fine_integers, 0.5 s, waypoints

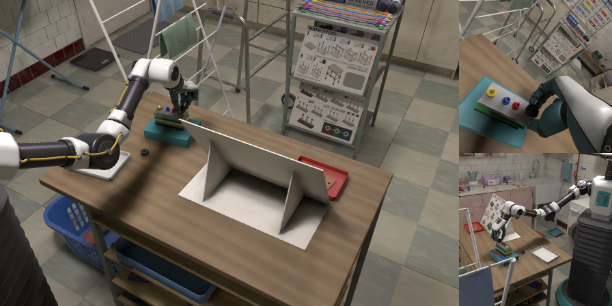R 616 -505 128, -1 1 -100, 95 -33 -1, 22, tips 15 27 124, 24 64 125, 6 63 125, -10 40 66, -21 39 60. Base. Camera -612 -786 993, 76 7 -65, 9 -100 -1
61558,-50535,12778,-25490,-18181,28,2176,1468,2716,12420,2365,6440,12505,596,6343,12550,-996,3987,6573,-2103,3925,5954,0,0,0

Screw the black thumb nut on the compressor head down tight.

61652,-50387,12693,-31136,-4198,-13,329,1788,5060,11654,2165,5240,12205,521,5053,11981,-991,4034,6103,-2012,4031,5530,1,-1,-1
